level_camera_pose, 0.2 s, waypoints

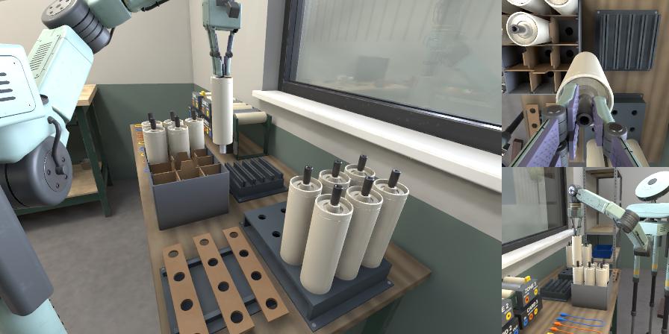R -75 46 680, 0 100 1, 89 0 45, 13. Base. Camera 403, 2 44 90, 100 -5 0
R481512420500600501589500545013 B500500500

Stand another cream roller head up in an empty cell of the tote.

R470511427499600501589500545000
